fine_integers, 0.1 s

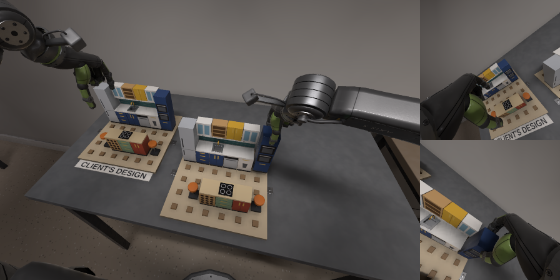R 509 -80 195, 0 0 -100, 100 0 0, 43, tips 15 16 124, 24 75 126, 6 75 125, -10 43 56, -22 42 51. L 462 397 294, 0 -1 -100, -100 -2 0, 51, tips 15 -2 125, 15 -92 126, 7 -43 74, -10 -41 66, -22 -39 59. Base. Head 12 47. Camera 101 18 575, 66 14 -73, 21 -98 0
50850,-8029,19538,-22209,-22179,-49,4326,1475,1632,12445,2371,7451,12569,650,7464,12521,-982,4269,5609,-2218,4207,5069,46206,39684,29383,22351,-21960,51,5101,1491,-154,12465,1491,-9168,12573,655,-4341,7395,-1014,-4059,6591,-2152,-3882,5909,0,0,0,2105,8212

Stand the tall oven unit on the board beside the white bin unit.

51007,-7626,19333,-22260,-22234,47,2820,1615,3776,12050,2259,6367,12369,579,6372,12231,-990,4280,5604,-2186,4213,5055,46199,39680,29392,22352,-21971,45,5076,1569,-205,12444,1495,-9186,12572,649,-4308,7448,-1021,-4069,6628,-2125,-3884,5911,-7,1,0,2101,8211
